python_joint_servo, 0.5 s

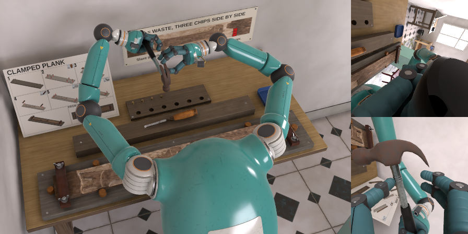R joints 107 64 -42 106 151 -43 -46, 443 47 356, -19 98 -6, -3 6 100, 43, tips 0 -33 145, 12 27 146, -12 27 147. L joints 112 50 -31 67 -54 86 -33, 575 20 318, -16 -90 -41, 15 -43 89, 0, tips 0 -3 128, 12 34 64, -12 33 64. Torso joints 332. Base. Camera -617 343 1376, 61 -20 -77, -30 -95 0
right.servo_j([1.868, 1.116, -0.739, 1.849, 2.631, -0.746, -0.808])
right.gripper.move(0.043)
right.move_thumb(0.000, -0.033, 0.145)
right.move_index(0.012, 0.027, 0.146)
right.move_middle(-0.012, 0.027, 0.147)
left.servo_j([1.957, 0.866, -0.540, 1.176, -0.937, 1.505, -0.569])
left.gripper.move(0.000)
left.move_thumb(0.000, -0.003, 0.128)
left.move_index(0.012, 0.034, 0.064)
left.move_middle(-0.012, 0.033, 0.064)
torso.move(0.332)
base.move(0.000, 0.000, 0.000)

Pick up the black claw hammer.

right.servo_j([1.867, 1.116, -0.740, 1.850, 2.631, -0.746, -0.808])
right.gripper.move(0.039)
right.move_thumb(0.000, -0.029, 0.145)
right.move_index(0.012, 0.028, 0.146)
right.move_middle(-0.012, 0.028, 0.147)
left.servo_j([1.963, 0.864, -0.543, 1.166, -0.932, 1.513, -0.557])
left.move_thumb(0.000, -0.004, 0.133)
left.move_index(0.012, 0.009, 0.024)
left.move_middle(-0.012, -0.012, 0.020)
